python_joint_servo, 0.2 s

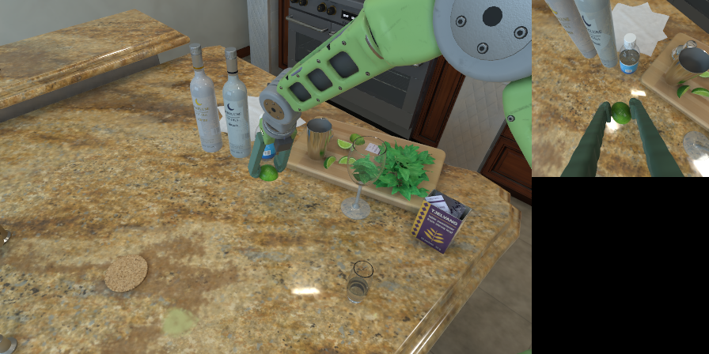R joints 5 43 90 -19 24 -146, 813 -113 117, 40 -17 -90, -40 -91 0, 45. Torso joints 93. Camera 291 328 738, 55 -46 -70, -66 -75 -3
arm.servo_j([0.095, 0.744, 1.577, -0.336, 0.413, -2.540])
arm.gripper.move(0.045)
torso.move(0.093)

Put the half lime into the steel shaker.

arm.servo_j([0.143, 0.731, 1.522, -0.324, 0.478, -2.541])
arm.gripper.move(0.044)
